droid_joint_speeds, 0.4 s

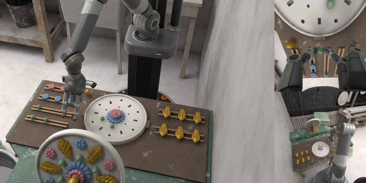R joints 37 32 9 106 -20 48 -30, 518 -269 862, 1 -1 -100, 99 -12 1, 14, tips 0 -20 176, 30 102 174, 0 18 178, -30 100 175. Torso joints 714. Camera 1484 138 1959, -70 -8 -70, -16 99 4

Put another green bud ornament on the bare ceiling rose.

[-0.35, -0.28, 0.08, 0.52, 0.05, -0.27, 0.67, 1.00, 0.000, 0.000, 0.000, 0.000, 0.000, 0.000, 0.000, 0.000, 0.000, 0.000, 0.000, 0.000, 0.002]
